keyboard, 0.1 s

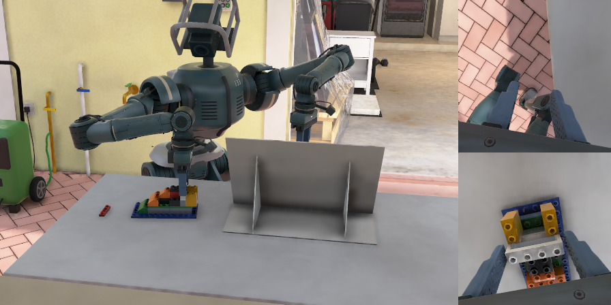R -130 654 1571, -1 100 1, -1 1 -100, 72. L 249 608 1811, -1 100 0, -51 0 -86, 40. Base. Camera 737, 0 33 94, 100 -1 0

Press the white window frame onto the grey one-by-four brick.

R> z6
